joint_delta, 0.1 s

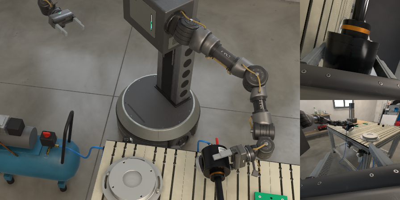R joints 67 44 -46 112 -43 33 -113, 478 -69 1042, -14 98 -12, 97 16 19, 89. L joints 110 109 -130 58 13 68 -7, 347 799 881, 93 -35 -14, 13 -7 99, 106. Torso joints 577. Camera 1070 1289 2277, -39 -50 -77, -80 60 2

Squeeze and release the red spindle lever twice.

R521459475510492435477491 L448531587607509440525491 T501
